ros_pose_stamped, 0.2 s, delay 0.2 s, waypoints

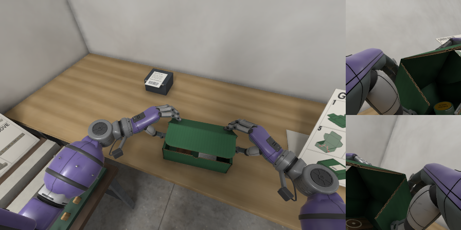R 464 -98 123, 32 70 -64, 56 40 72, 49, tips 15 16 124, 21 82 126, 4 78 125, -12 75 122. L 464 102 122, 31 -70 -64, -56 41 -72, 61, tips 14 -9 124, 21 -84 125, 4 -85 125, -13 -85 121. Base. Camera 145 19 570, 63 16 -76, 24 -97 0
right_pose: {position: {x: 0.4643, y: -0.0980, z: 0.1226}, orientation: {x: 0.344, y: 0.837, z: 0.425, w: 0.015}}
right_gripper: {position: 0.0487}
right_thumb: {thumb_x: 0.0146, thumb_y: 0.0164, thumb_z: 0.1244}
right_index: {index_x: 0.0215, index_y: 0.0824, index_z: 0.1256}
right_middle: {middle_x: 0.0037, middle_y: 0.0777, middle_z: 0.1252}
right_ring: {ring_x: -0.0122, ring_y: 0.0745, ring_z: 0.1216}
left_pose: {position: {x: 0.4640, y: 0.1021, z: 0.1219}, orientation: {x: -0.342, y: 0.839, z: -0.423, w: 0.015}}
left_gripper: {position: 0.0605}
left_thumb: {thumb_x: 0.0140, thumb_y: -0.0088, thumb_z: 0.1243}
left_index: {index_x: 0.0206, index_y: -0.0838, index_z: 0.1255}
left_middle: {middle_x: 0.0039, middle_y: -0.0847, middle_z: 0.1255}
left_ring: {ring_x: -0.0128, ring_y: -0.0847, ring_z: 0.1213}
base: {forward: 0.0000, left: 0.0000, turn_left: 0.000}

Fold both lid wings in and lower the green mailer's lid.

right_pose: {position: {x: 0.4479, y: -0.1255, z: 0.1762}, orientation: {x: 0.386, y: 0.828, z: 0.406, w: -0.022}}
right_gripper: {position: 0.0548}
right_thumb: {thumb_x: 0.0152, thumb_y: 0.0112, thumb_z: 0.1244}
right_index: {index_x: 0.0212, index_y: 0.0835, index_z: 0.1256}
right_middle: {middle_x: 0.0042, middle_y: 0.0841, middle_z: 0.1252}
right_ring: {ring_x: -0.0122, ring_y: 0.0853, ring_z: 0.1216}
left_pose: {position: {x: 0.4553, y: 0.1101, z: 0.1146}, orientation: {x: -0.366, y: 0.813, z: -0.453, w: 0.012}}
left_gripper: {position: 0.0581}
left_thumb: {thumb_x: 0.0159, thumb_y: -0.0101, thumb_z: 0.1243}
left_index: {index_x: 0.0212, index_y: -0.0820, index_z: 0.1255}
left_ring: {ring_x: -0.0129, ring_y: -0.0855, ring_z: 0.1213}
base: {forward: 0.0000, left: -0.0004, turn_left: 0.000}
